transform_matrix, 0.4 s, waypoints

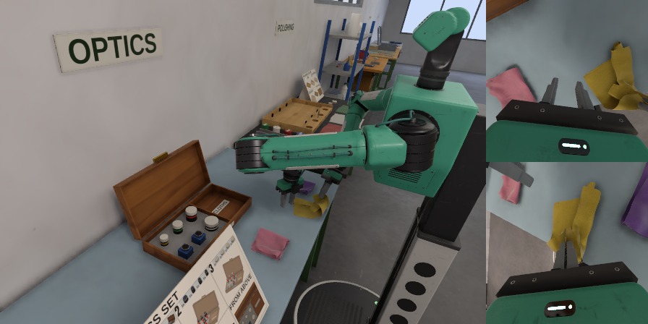R 304 -124 72, 17 53 -83, 47 -78 -41, 2. L 417 31 82, 0 0 -100, -50 -87 0, 36. Base. Camera 155 1039 829, 38 -79 -48, -88 -46 6
right matrix: 0.867 0.468 0.172 0.304 0.317 -0.785 0.533 -0.124 0.384 -0.407 -0.829 0.072; gripper: 0.002
left matrix: 0.868 -0.497 -0.001 0.417 -0.497 -0.868 -0.001 0.031 -0.001 0.002 -1.000 0.082; gripper: 0.036
base: 0.000 0.000 0.000

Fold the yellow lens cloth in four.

right matrix: 0.867 0.467 0.172 0.304 0.317 -0.785 0.532 -0.122 0.384 -0.407 -0.829 0.072; gripper: 0.001
left matrix: 0.868 -0.497 -0.001 0.416 -0.497 -0.868 -0.003 0.032 0.000 0.003 -1.000 0.082
